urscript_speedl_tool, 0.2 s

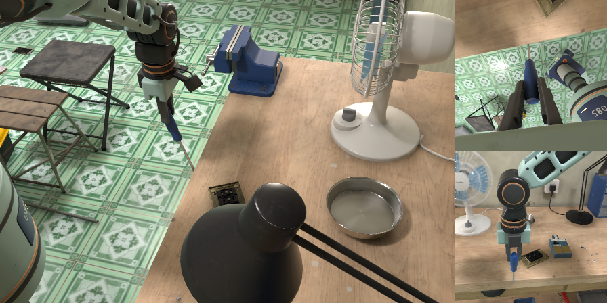R -162 637 773, -1 100 0, -26 0 -97, 19. Camera 775, -4 69 72, 100 5 0

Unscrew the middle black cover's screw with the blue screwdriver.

speedl(in_tool([0.103, 0.001, -0.013, 0.00, 0.00, 0.00]), a=5)
rq_move(255)
